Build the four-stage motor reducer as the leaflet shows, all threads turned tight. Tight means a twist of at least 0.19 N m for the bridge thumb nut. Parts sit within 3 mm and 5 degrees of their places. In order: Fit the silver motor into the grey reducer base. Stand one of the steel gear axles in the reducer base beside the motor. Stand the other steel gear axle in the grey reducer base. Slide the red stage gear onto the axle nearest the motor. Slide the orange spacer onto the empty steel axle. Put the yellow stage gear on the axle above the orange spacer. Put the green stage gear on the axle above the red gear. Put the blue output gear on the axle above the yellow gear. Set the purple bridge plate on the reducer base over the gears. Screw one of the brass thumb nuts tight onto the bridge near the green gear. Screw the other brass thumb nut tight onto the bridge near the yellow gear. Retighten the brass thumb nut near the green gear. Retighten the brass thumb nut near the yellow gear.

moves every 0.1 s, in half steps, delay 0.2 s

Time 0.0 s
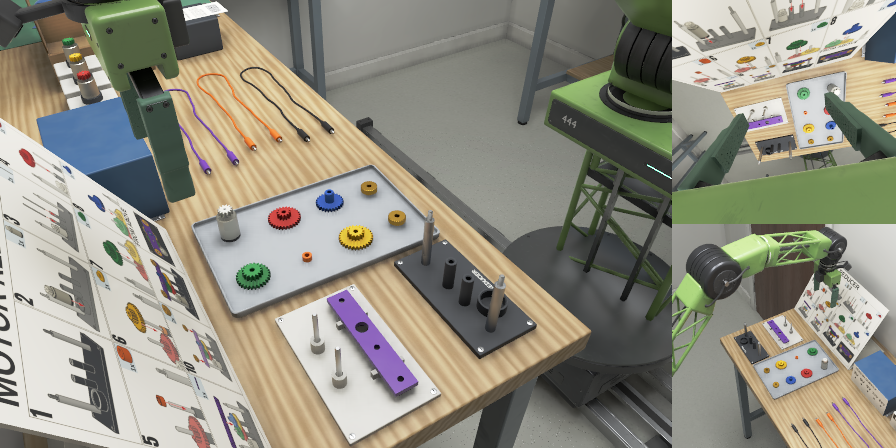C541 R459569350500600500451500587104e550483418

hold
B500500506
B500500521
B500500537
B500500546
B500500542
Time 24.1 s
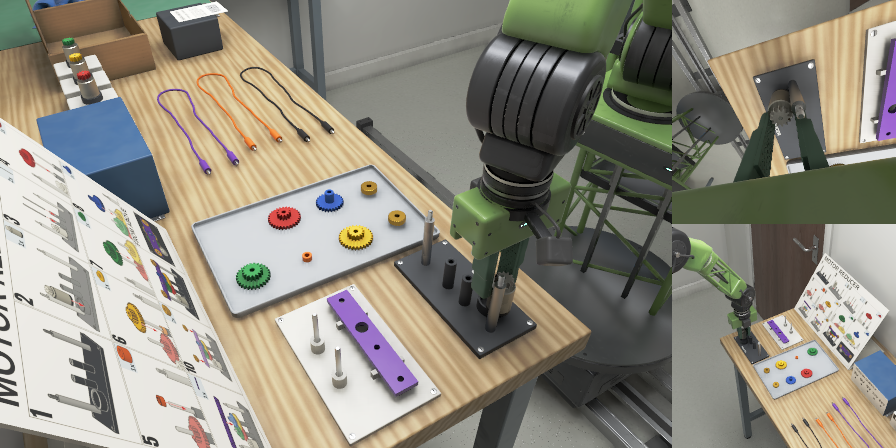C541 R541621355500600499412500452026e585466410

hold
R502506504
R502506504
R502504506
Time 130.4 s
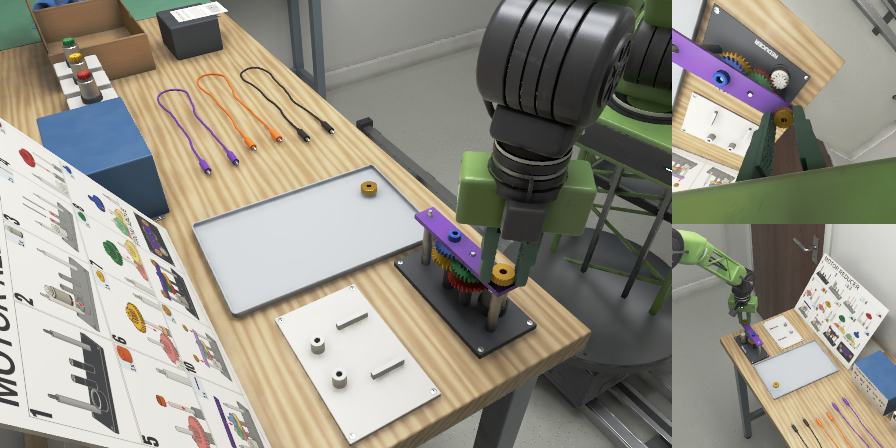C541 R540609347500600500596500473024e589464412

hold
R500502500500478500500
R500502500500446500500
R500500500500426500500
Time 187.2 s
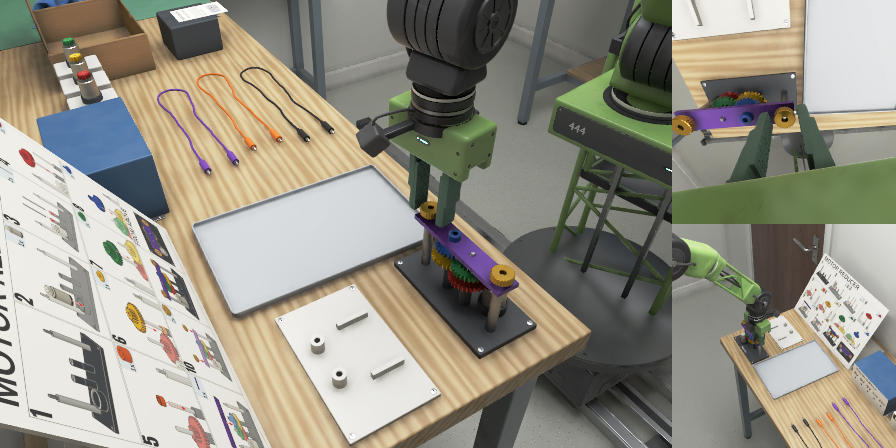C541 R525609374500600500432500573033e582460426

R500498500500420500500
R500500500500420500500
R500500500500418500500
R500500500500418500500
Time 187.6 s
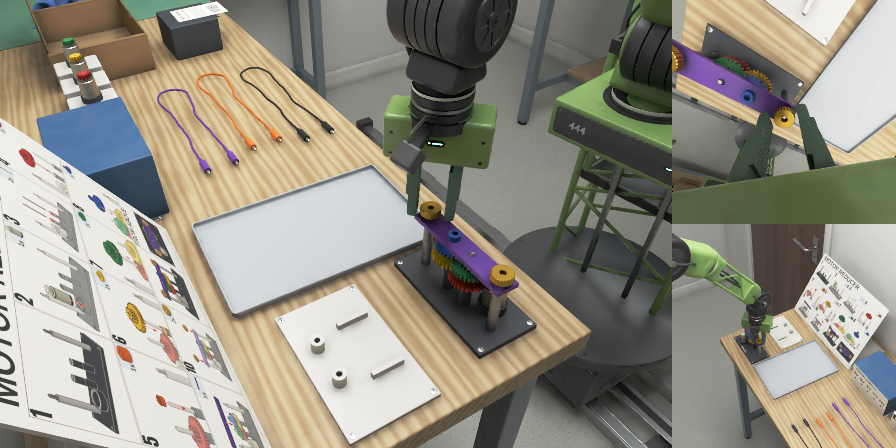C541 R525609374500600500404500527033e582460427

R500500500500418500500
R500500500500418500500
R500500500500418500500
R500500500500418500500
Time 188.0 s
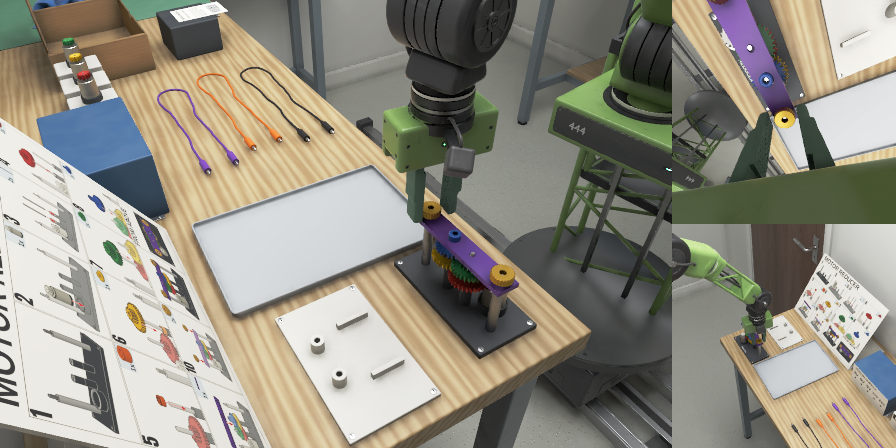C541 R525609374500600500409500459033e582460427

R500500500500420500500
R500500500500420500500
R500500500500418500500
R500500500500418500500
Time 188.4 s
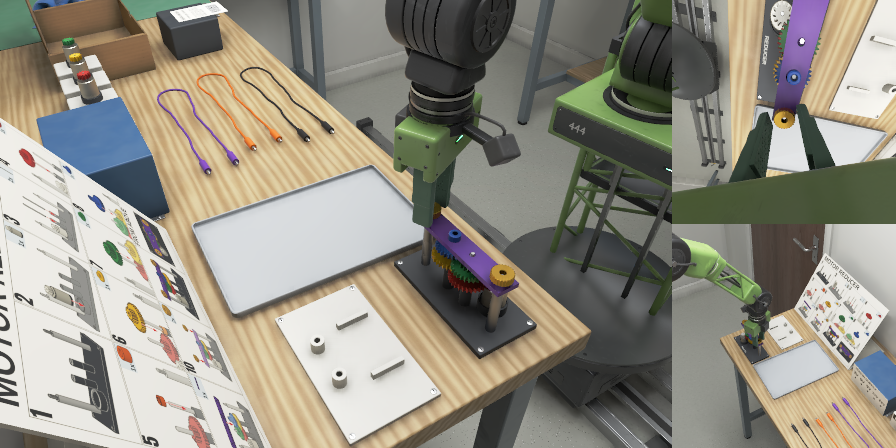C541 R525609374500600500449500414033e581460427

R500500500500418502500
R500500500500418502500
R500500500500440500500
R500500500500474500500
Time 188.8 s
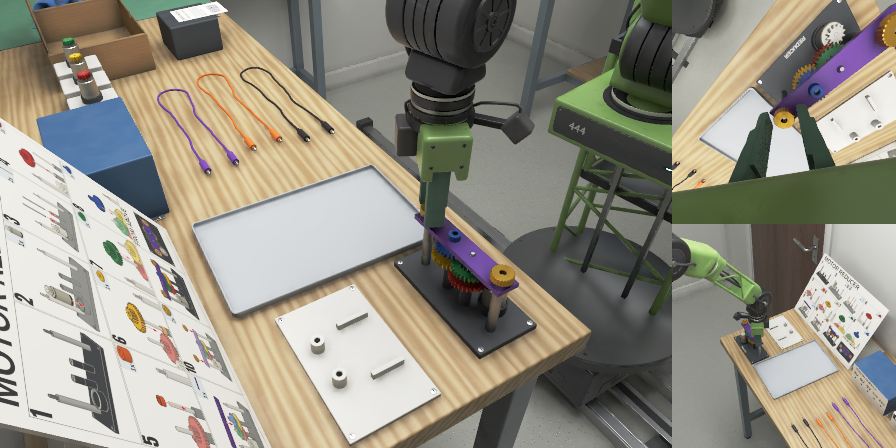C541 R525609374500600500509500400033e582460426

hold
hold
R500500500500500500468
hold
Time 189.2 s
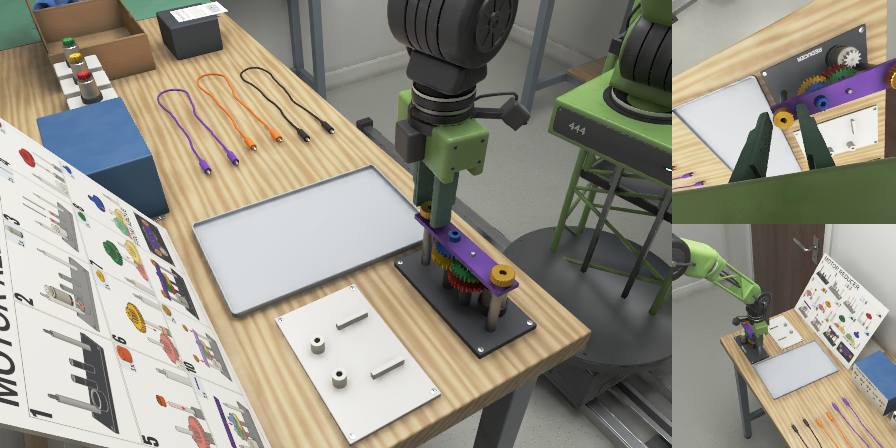C541 R525609374499600500536500407033e582460426

hold
hold
hold
R500500500500522498500
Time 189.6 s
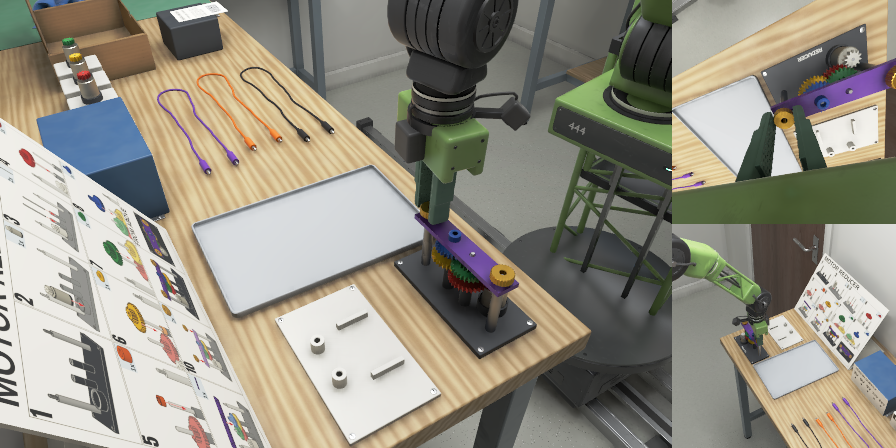C541 R525609374499600500536500407024e582460427

R500498500500554498500
R498498500500574500500
R498498500500580500500
R498498500500580500500
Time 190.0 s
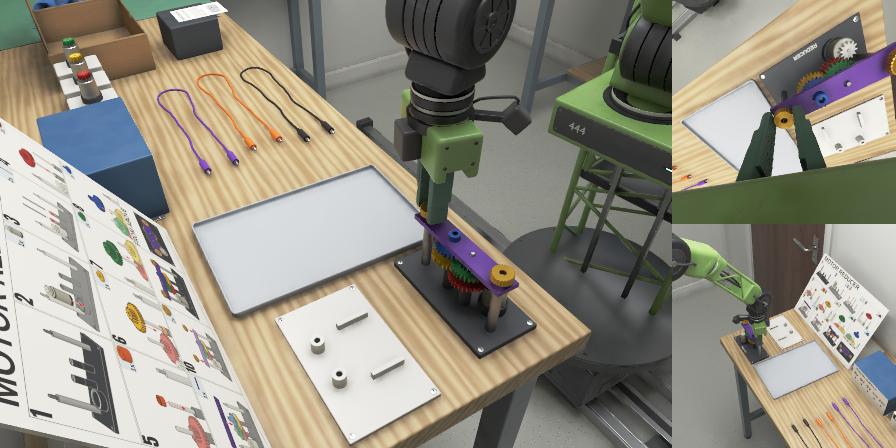C541 R525609374500600500524500403023e581460426

R498498500500566502500
R498498500500544502500
R500498500500530500500
R500498500500526500500
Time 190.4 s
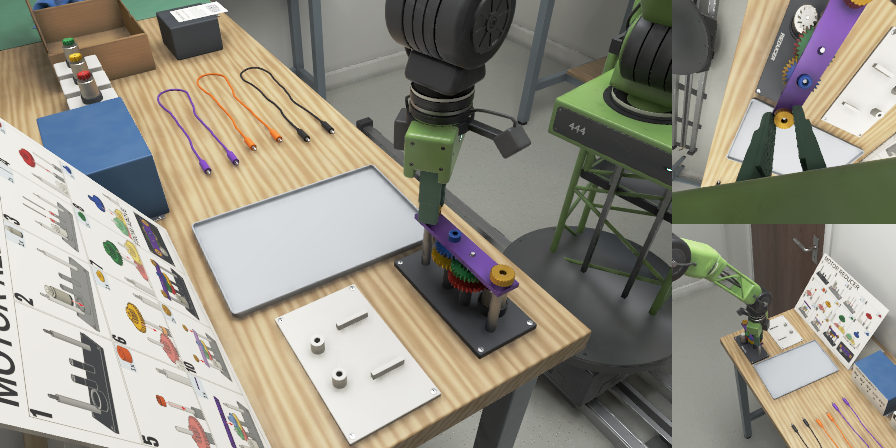C541 R525609374500600500466500406023e581460426

R498498500500526500500
R498498500500528500500
R498498500500528500500
R500498500500532500500
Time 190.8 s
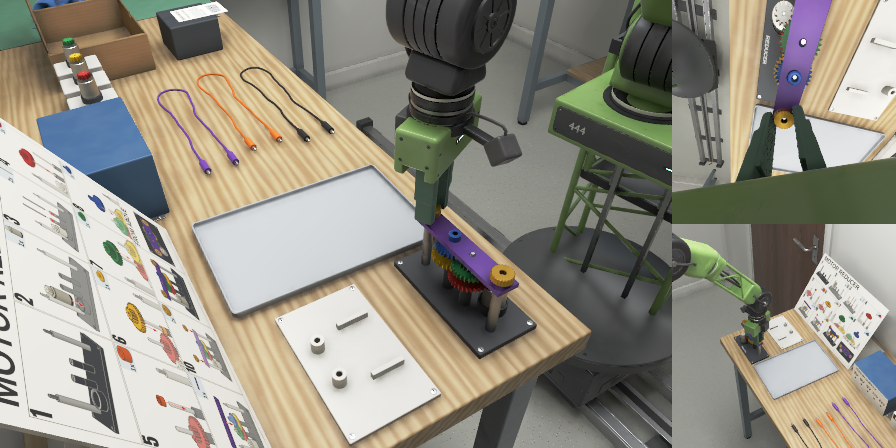C541 R525609374500600500445500417023e581460426

R500498500500552500500
R500498500500570500500
R498498502500562500500
R500498502500542500500
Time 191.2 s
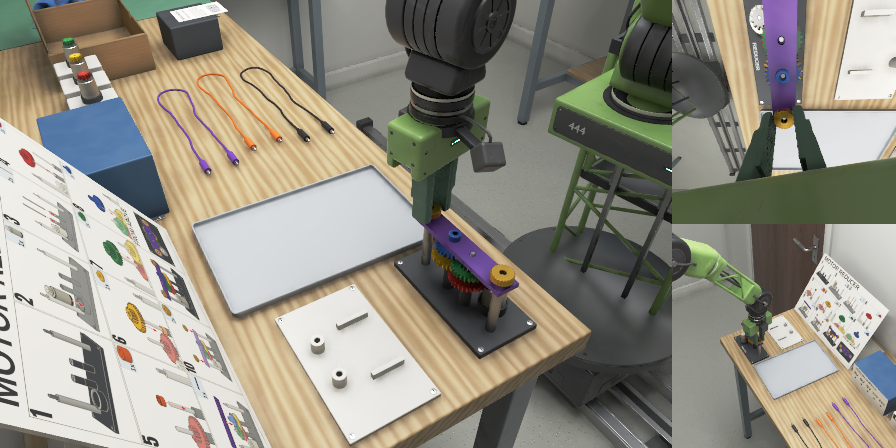C541 R525609374500600500426500433023e581460426

R500498502500532500500
R500498500500528500500
R500498502500526500500
R500498502500526500500
